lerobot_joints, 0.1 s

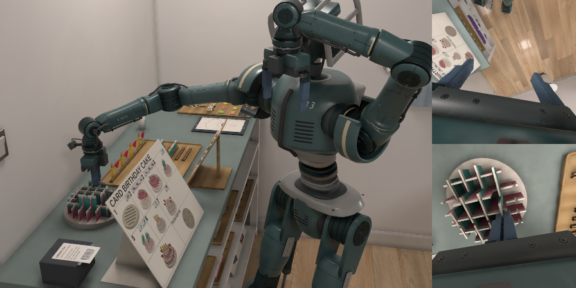R joints 72 56 -78 54 -96 82 47, 523 -510 93, -1 1 -100, -76 -65 0, 2. L joints 160 35 -113 96 -34 106 -123, 314 161 540, 0 0 -100, 0 100 0, 110. Torso joints 480. Base. Camera 1218 1054 1001, -56 -72 -42, -79 62 -1
{"right_j1.pos": 71.6, "right_j2.pos": 56.2, "right_j3.pos": -78.1, "right_j4.pos": 53.7, "right_j5.pos": -95.7, "right_j6.pos": 81.9, "right_j7.pos": 46.6, "right_grip.pos": 2, "left_j1.pos": 159.6, "left_j2.pos": 35.2, "left_j3.pos": -113.5, "left_j4.pos": 95.9, "left_j5.pos": -33.8, "left_j6.pos": 106.0, "left_j7.pos": -123.0, "left_grip.pos": 100, "t1.pos": 479.5, "forward.pos": 0.0, "left.pos": 0.0, "turn_left.pos": 0.0}

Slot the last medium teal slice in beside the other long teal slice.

{"right_j1.pos": 70.8, "right_j2.pos": 55.8, "right_j3.pos": -78.1, "right_j4.pos": 53.0, "right_j5.pos": -95.6, "right_j6.pos": 80.9, "right_j7.pos": 46.4, "right_grip.pos": 0, "left_j1.pos": 159.6, "left_j2.pos": 35.2, "left_j3.pos": -113.5, "left_j4.pos": 95.9, "left_j5.pos": -33.8, "left_j6.pos": 106.0, "left_j7.pos": -123.1, "left_grip.pos": 100, "t1.pos": 479.5, "forward.pos": 0.0, "left.pos": 0.1, "turn_left.pos": 0.0}
